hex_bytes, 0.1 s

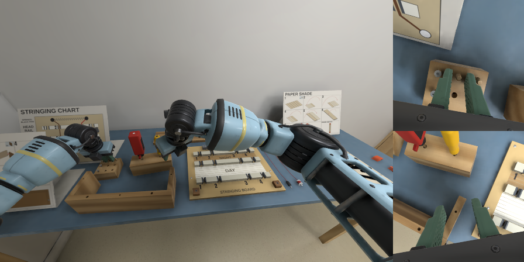R -94 349 352, -27 91 32, 76 0 65, 40. L -433 484 451, -4 96 29, 99 0 14, 20. Base. Camera 546, 0 57 82, 100 0 0

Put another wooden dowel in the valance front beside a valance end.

800800800800800800A2F800800800800800800FFF800800800
